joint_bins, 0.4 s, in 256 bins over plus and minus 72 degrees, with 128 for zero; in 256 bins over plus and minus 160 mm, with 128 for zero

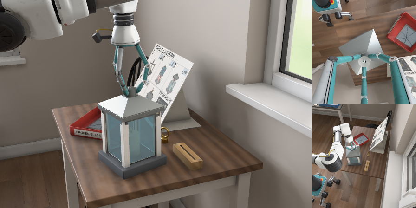R joints 37 104 -43 125 94 -79 65, 366 -538 247, 1 -4 -100, 77 -64 3, 29, tips 0 -18 197, 17 11 198, -20 12 199. Torso joints 383. Base. Camera -696 -254 605, 89 -31 -35, -33 -94 -1

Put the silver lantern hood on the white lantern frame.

127 128 127 128 127 130 128 37 128 128 128 128 128 128 128 128 128 128 128 128 128
